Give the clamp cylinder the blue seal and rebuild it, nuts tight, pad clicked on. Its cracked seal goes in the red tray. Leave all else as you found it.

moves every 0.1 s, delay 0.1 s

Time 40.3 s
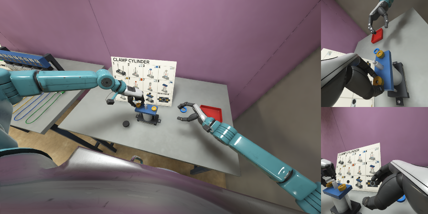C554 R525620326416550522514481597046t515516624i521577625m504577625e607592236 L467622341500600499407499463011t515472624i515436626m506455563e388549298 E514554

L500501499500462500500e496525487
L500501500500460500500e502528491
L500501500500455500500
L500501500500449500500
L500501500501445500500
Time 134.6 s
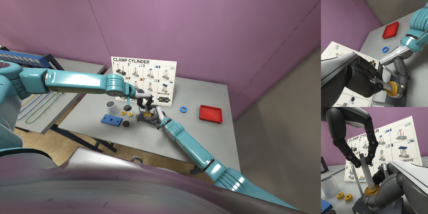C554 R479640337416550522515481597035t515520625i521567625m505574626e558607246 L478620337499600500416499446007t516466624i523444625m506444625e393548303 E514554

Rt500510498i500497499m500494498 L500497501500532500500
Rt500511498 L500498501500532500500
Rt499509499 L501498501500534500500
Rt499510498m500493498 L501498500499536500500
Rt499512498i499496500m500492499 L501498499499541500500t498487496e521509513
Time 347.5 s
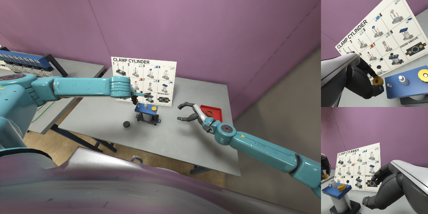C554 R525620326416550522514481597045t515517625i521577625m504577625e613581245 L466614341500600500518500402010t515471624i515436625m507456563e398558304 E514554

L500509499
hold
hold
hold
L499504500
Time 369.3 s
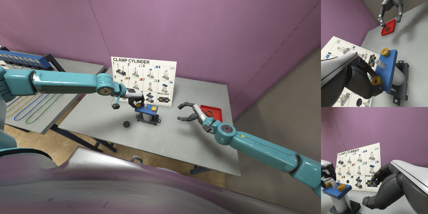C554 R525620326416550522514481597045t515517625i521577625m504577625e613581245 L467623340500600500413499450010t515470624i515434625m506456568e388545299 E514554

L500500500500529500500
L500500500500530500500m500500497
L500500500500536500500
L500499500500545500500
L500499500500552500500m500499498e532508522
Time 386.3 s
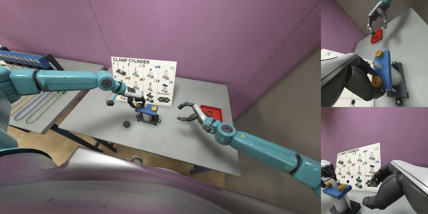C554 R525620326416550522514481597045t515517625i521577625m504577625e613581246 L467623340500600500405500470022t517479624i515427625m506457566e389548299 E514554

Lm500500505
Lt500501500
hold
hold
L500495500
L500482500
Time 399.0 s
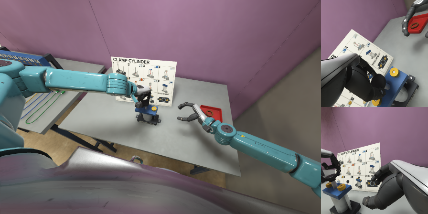C554 R525620326416550522514481597045t515517625i521577625m504577625e613581245 L478613338500600500448500414021t516479624i516428625m507457568e395548305 E514554

L501497500
Lm500500497
hold
L500499500
L500502500m500499499
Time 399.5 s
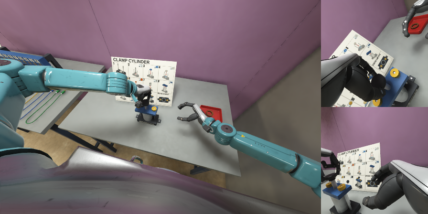C554 R525620326416550522514481597045t515517625i521577625m504577625e613581246 L479612338500600500448500414021t515479624i516428625m507457564e395548305 E514554

L500506500
L500505500
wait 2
L500501500t501484497i501515497m500499500
Lt500493499i500506499
Lt500501500i500499500m500501500
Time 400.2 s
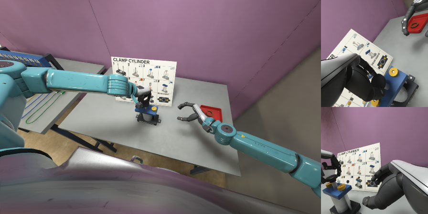C554 R525620326416550522514481597045t515517625i521577625m504577625e613581246 L479614338500600500448500414022t515479624i515428625m507455563e395549305 E514554

Lt500501500m500501500
Lt500501500i500498500
Lt500502500i500498500
Lt500504500i500496500m500500501
Lt500510500i500491500m500501505
Lt500511500i500489500m500501507
Lt500508500m500501507
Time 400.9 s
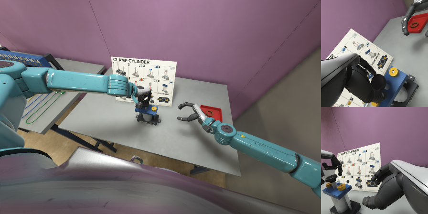C554 R525620326416550522514481597045t515517625i521577625m504577625e613581246 L479614338500600500448500414034t515488625i515420625m507457566e395549305 E514554

Lm500500506
hold
L500499500i500499500
L499488500m500499501
L498475500
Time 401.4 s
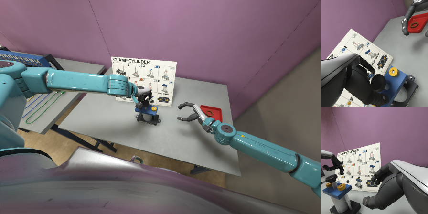C554 R525620326416550522514481597045t515517625i521577625m504577625e613581246 L478614338500600500448500414043t515494625i515414625m507457573e395549305 E514554

L486469500
L471468501
L457473502
L451480502
L456487502
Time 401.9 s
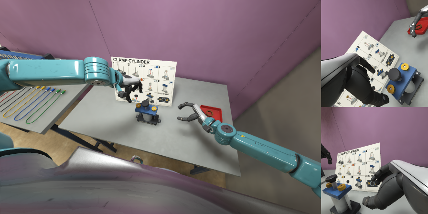C554 R525620326416550522514481597045t515517625i521577625m504577625e613581246 L465599338500600500448500414044t515494625i515413625m507456574e385542296 E514554

L467491502
L482495501
L493498501
hold
hold
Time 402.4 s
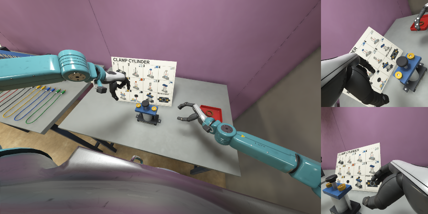C554 R525620326416550522514481597045t515517625i521577625m504577625e613581246 L453595339500600500448500414044t515494625i515413625m507456574e376539284 E514554

hold
hold
hold
hold
hold
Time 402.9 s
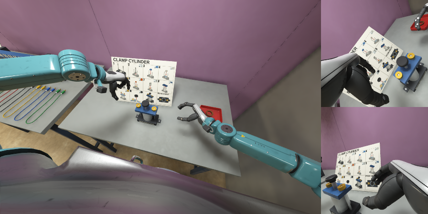C554 R525620326416550522514481597045t515517625i521577625m504577625e613581246 L453595339500600500448500414044t515494625i515413625m507456574e376539284 E514554

hold
hold
hold
hold
hold
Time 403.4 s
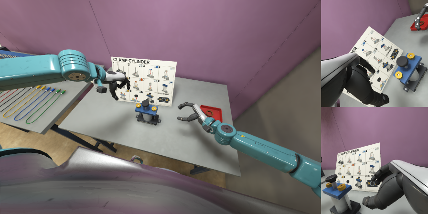C554 R525620326416550522514481597045t515517625i521577625m504577625e613581246 L453595339500600500448500414044t515494625i515413625m507456574e376539284 E514554

done
